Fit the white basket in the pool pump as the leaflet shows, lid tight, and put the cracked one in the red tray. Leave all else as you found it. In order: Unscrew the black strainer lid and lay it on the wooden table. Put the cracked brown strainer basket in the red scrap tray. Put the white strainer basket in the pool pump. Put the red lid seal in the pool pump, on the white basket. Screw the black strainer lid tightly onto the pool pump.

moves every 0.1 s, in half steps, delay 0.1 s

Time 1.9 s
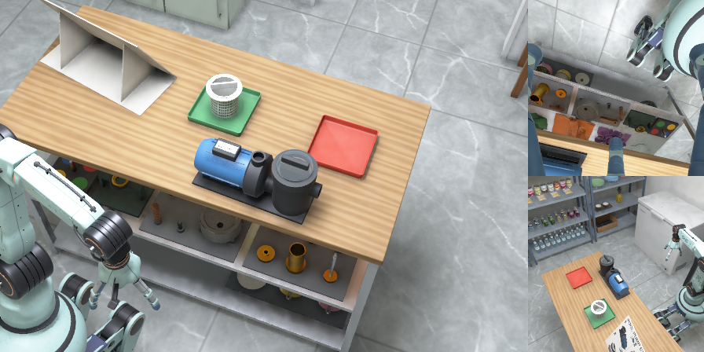C556 R427861416501600499413501549142t500418647i571541647m429541647e356801467

hold
R500498500
R499490498e499490498
R497480495e496478493
R496470493502500499500e494466490
R496462493e493458488
R494452490e493452486
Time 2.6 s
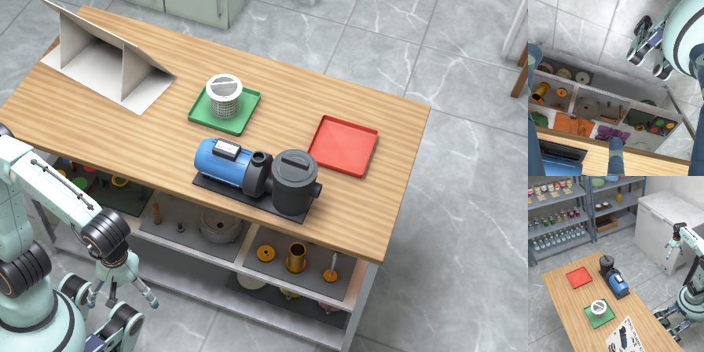C556 R427857416501600500413501549142t500418647i571541647m429541647e355796466

R495444488502498499500e493452486
R495444488e495454488
R496452493502500499500e495456488
R495456495e494456490
R497460495e494456490
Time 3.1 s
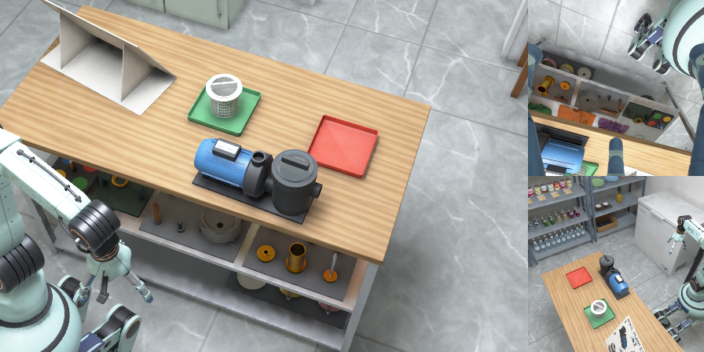C556 R425842413503600502413501549142t500418647i571541647m429541647e354784462

R497458495e496456491
R497462495502500499500e496458493
R499460498e496458493
R499460498e498458493
R500460500e497458495
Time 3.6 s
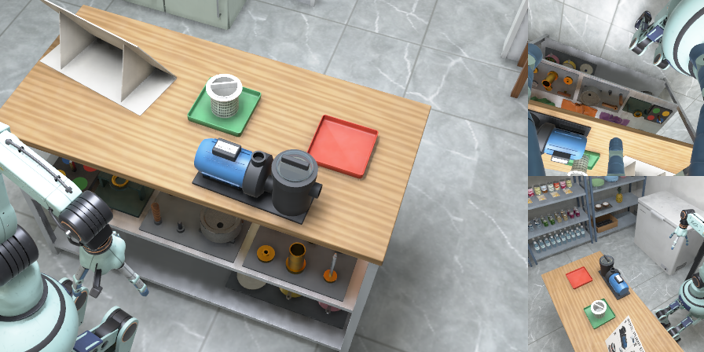C556 R424831412503600503413501549142t500418647i571541647m429541647e352772460

R500460500502500499500e499460496
R500460500e499460496
R500460500e499460496
R501458502502500500500e499460498
R501460502502500499500e499460498
